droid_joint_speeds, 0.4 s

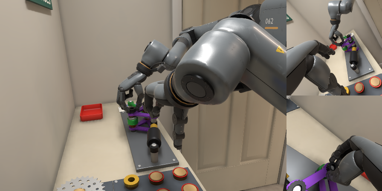R joints 50 66 -65 121 37 -66 70, 575 -153 108, 0 -1 -100, 100 7 0, 21, tips 17 25 123, 25 62 125, 6 62 124, -13 40 61. L joints 17 38 2 118 88 -85 -37, 516 166 190, 9 -33 -94, -25 91 -34, 96, tips 17 13 122, 29 -106 123, 6 -107 125, -13 -40 67. Torso joints 658. Base. Camera 602 583 395, -9 -95 -31, -99 12 -5

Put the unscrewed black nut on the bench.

[0.39, 0.27, -0.21, -0.23, 1.56, 0.94, -2.39, 0.94, -0.001, 0.003, 0.000, 0.000, 0.000, 0.000, 0.000, 0.000, 0.000, 0.000, 0.003, -0.009, 0.00, 0.00, 0.00, 0.00, 0.00, 0.00, 0.00, 0.00, 0.000, 0.000, 0.000, 0.000, 0.000, 0.000, 0.000, 0.000, 0.000, 0.000, 0.000, 0.000, -0.003, 0.000, 0.000, 0.000]
